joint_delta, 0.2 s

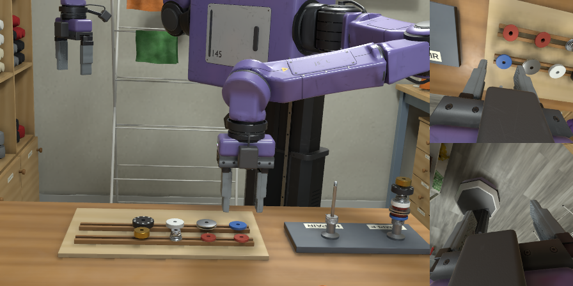R joints 170 -17 -25 131 41 -57 -25, 363 -341 218, 0 0 -100, 0 -100 0, 94. L joints 87 70 79 111 -68 -94 116, 459 315 61, -1 0 -100, 73 -68 -1, 48. Torso joints 760. Base. Camera 1221 926 420, -72 -65 -25, -68 73 5

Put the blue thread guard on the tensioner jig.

R501500500501500500500500 L486485490488473533493500 B500500500
